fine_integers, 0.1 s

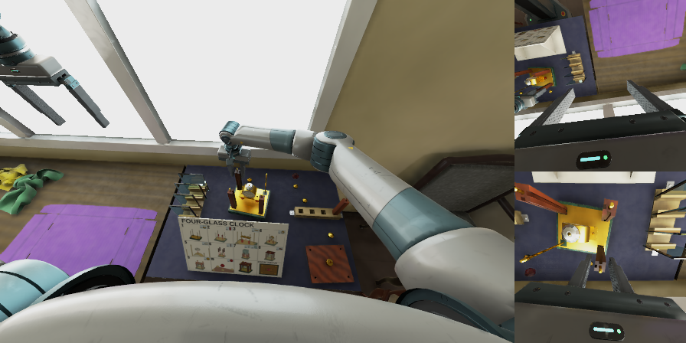R 594 132 953, 0 0 -100, 14 99 0, 42. L 510 554 1307, 0 0 -100, 0 100 0, 128. Base. Camera 129 9 1635, 58 4 -81, 7 -100 0
59419,13180,95339,2228,31333,-18,4161,51018,55373,130689,4,-31398,14,12800,0,0,0

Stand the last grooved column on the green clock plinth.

59446,13186,97922,2230,31329,-14,4161,50994,55378,130699,5,-31410,0,12800,10,14,2
